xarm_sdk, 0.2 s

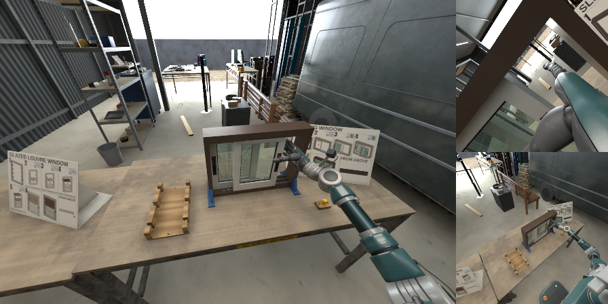R 652 -303 251, 47 88 0, 88 -47 0, 96, tips 16 -26 117, 27 143 97, 4 153 102, -17 145 98, -39 123 85. Base. Head -8 35. Camera 140 -17 630, 81 -11 -58, -14 -99 0
arm.set_servo_cartesian([651.9, -303.0, 251.2, 20.7, -89.8, -138.7])
arm.set_gripper_position(850)
arm.move_thumb(16.1, -26.4, 117.0)
arm.move_index(26.8, 142.6, 97.3)
arm.move_middle(3.8, 153.4, 101.7)
arm.move_ring(-17.4, 144.6, 97.7)
arm.move_little(-38.7, 123.0, 84.8)
base.move(0.0, 0.0, 0.0)
head.move(-8.1, 35.0)

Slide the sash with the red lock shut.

arm.set_servo_cartesian([612.3, -302.2, 241.1, 5.8, -88.7, -125.8])
arm.set_gripper_position(845)
arm.move_thumb(15.9, -28.2, 116.1)
arm.move_index(26.8, 143.1, 96.5)
arm.move_middle(3.9, 153.2, 102.2)
arm.move_ring(-17.3, 144.4, 97.9)
arm.move_little(-38.3, 122.5, 85.6)
head.move(-8.0, 35.0)
